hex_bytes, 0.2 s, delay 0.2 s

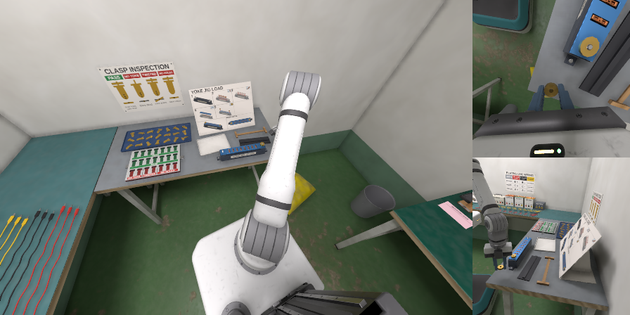R 258 705 680, -1 100 0, -63 0 78, 27. Camera 766, 0 77 64, 100 0 0

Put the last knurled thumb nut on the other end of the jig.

8F68CB7718027FC43FCF1
